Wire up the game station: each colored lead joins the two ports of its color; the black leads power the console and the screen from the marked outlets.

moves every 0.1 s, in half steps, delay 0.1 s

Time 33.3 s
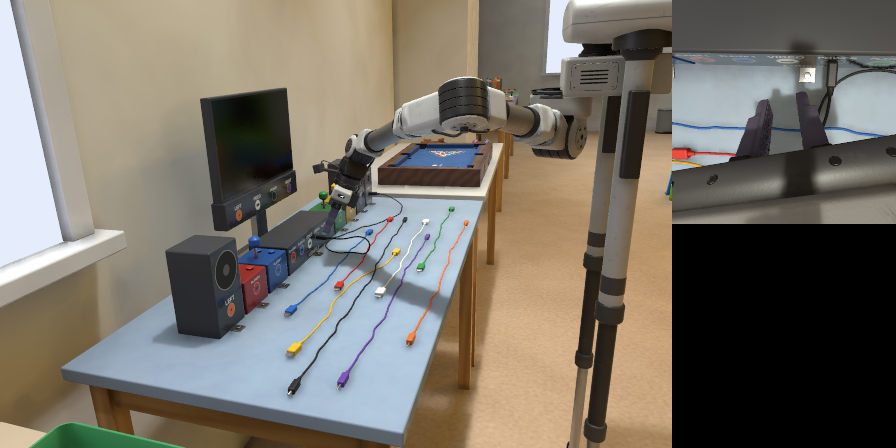C517 R487607578458591502505500600026e560524507

R481498419498460499500
R482500417498460499500e513496487
R482500417500460500500e511494490
R481498419500460500500e511494490
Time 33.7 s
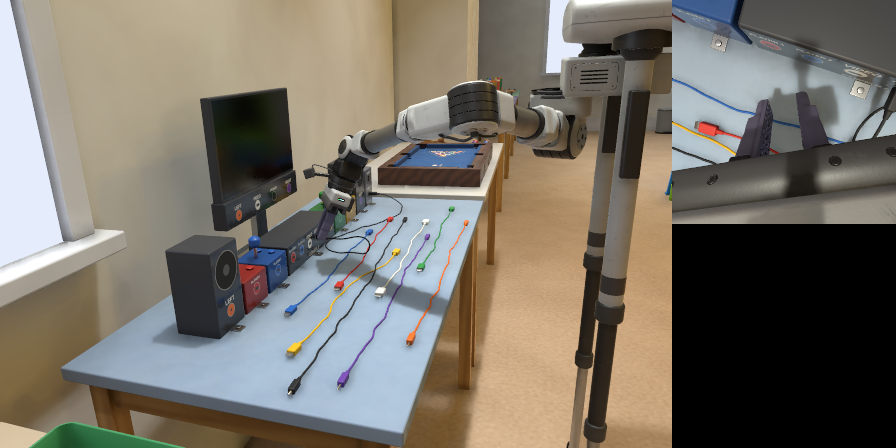C517 R483607561459591490477500597026e564525502

R480498420500460500500e510496492
R481500419500460500500
R481500419499460502500
R483500420500460500500
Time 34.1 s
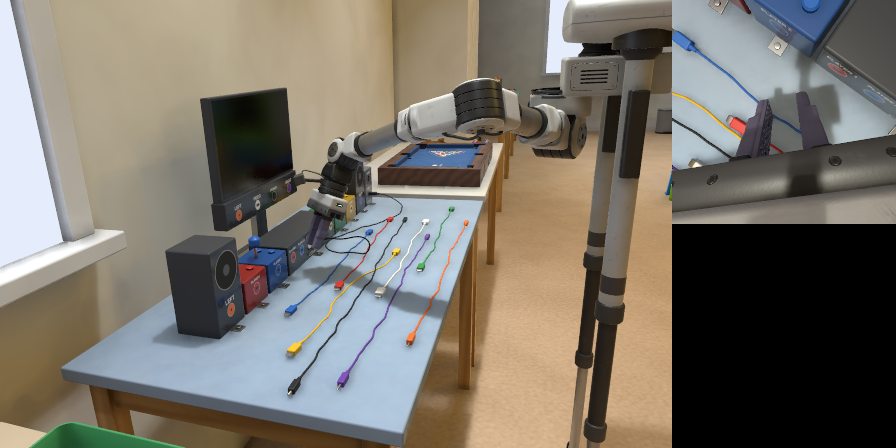C517 R479606544464591479450500587026e566525501

R483502420500460500500e497504501
R481506419500460500500e496504502
R480508420499460502500
R484516422500460500500
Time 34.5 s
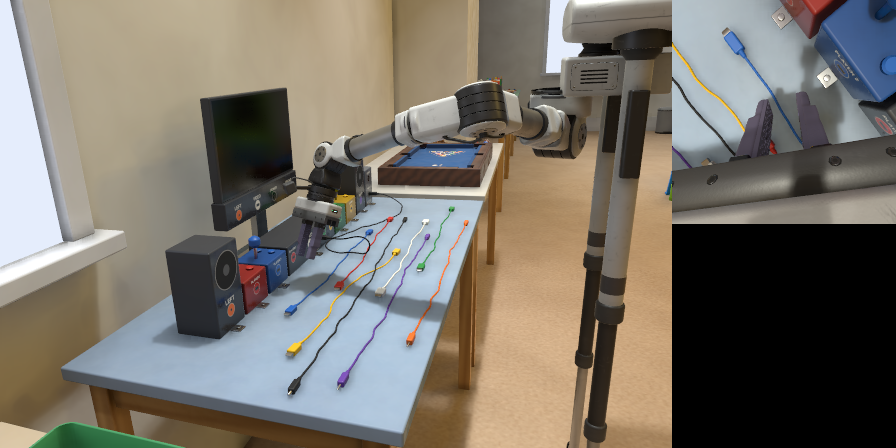C517 R476607527471591470427500569026e566526500

R484520425500462500500
R485526435498466499500
R488530446497470501500e484522511
R491526462499478502500
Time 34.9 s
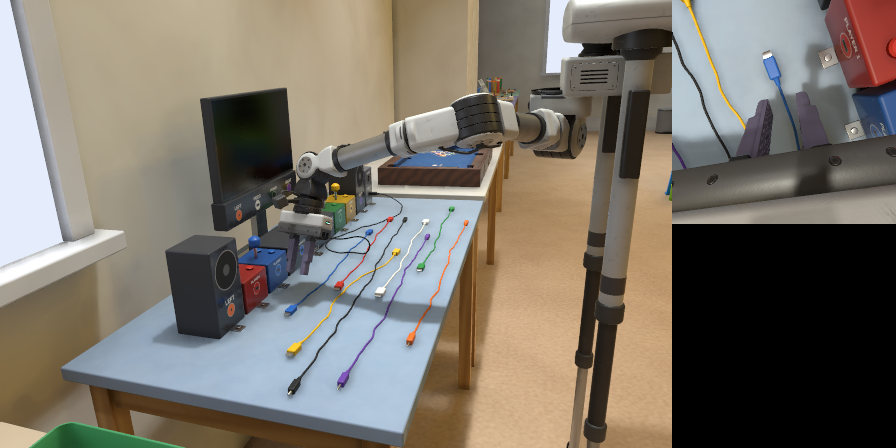C517 R473611512481591463411500546026e564532500

R493518477500486500500
R497510489500492500500
hold
hold
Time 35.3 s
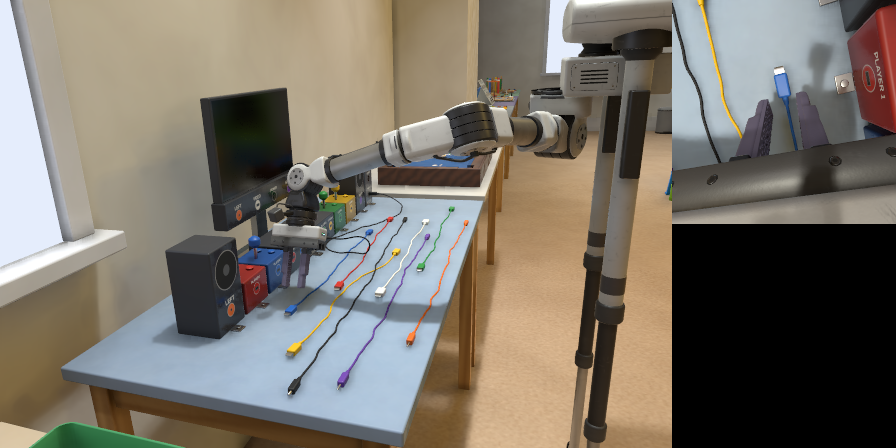C517 R471615506485591461406500535026e561535502

hold
R497516493
R495532485
R495544481
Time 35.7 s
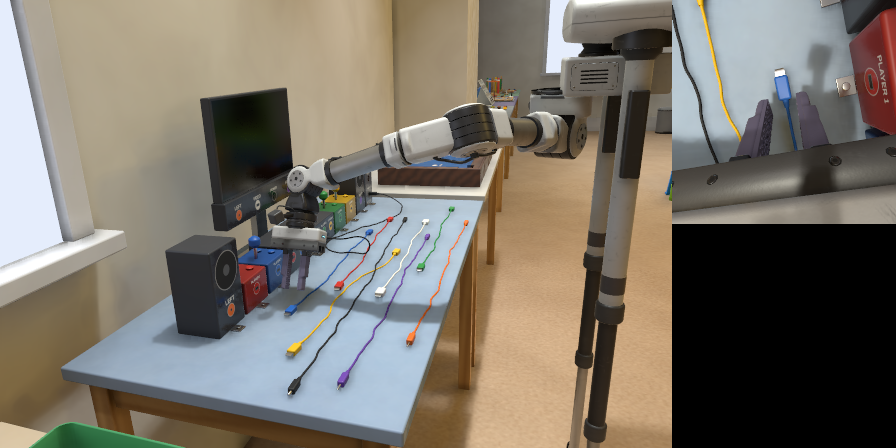C517 R471617505485591460406500535026e561536502

R494542482
R495536485e492518505
R496526488
R497514493
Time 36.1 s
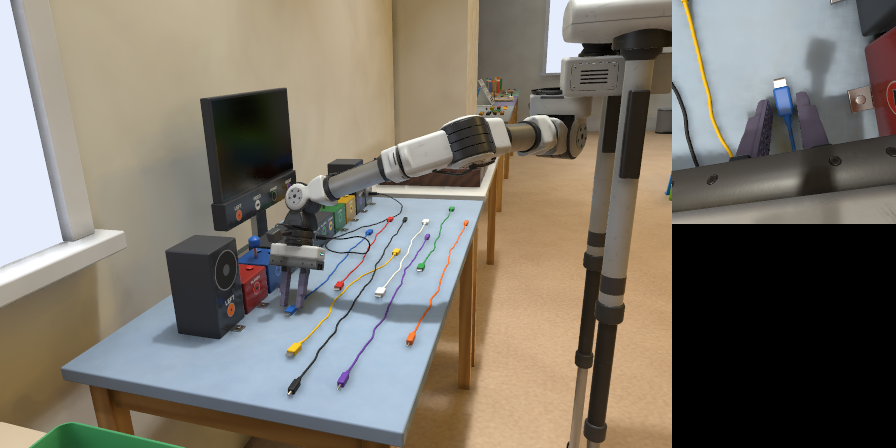C517 R470625502485591460406500535026e560541502

hold
hold
R500500500500500500474
hold
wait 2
